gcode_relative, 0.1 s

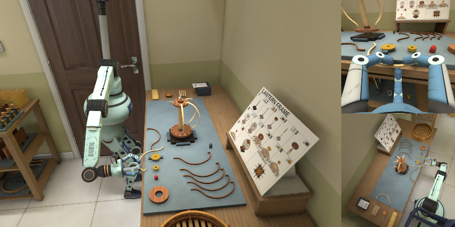R 181 -584 27, 99 16 0, 14 -85 -51, 24, tips 0 -20 132, 17 10 132, -18 10 132. Base. Camera 314 -1455 851, 4 85 -52, 100 -7 -5

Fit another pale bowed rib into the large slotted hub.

G91 G1 X0.0 Y0.0 Z0.0 A0.0 B0.0 C0.0 S16.0
M100 (index) -0.4 -1.2 0.0
